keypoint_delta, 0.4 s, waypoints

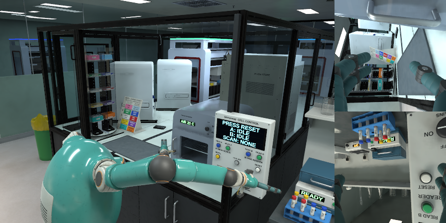R 434 594 986, 80 37 47, -50 0 86, 126, tips 0 -80 143, 12 79 144, -12 79 144. L -15 735 1705, -1 10 99, 4 99 -10, 60, tips 0 39 145, 12 -38 147, -12 -38 147. Base. Camera 938, 0 26 96, 100 -1 0

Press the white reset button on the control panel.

R526502511498499504502499496t500500500i500500500m500500500 L500500500500504500500495500t500500500i500499500m500499500 B500500500
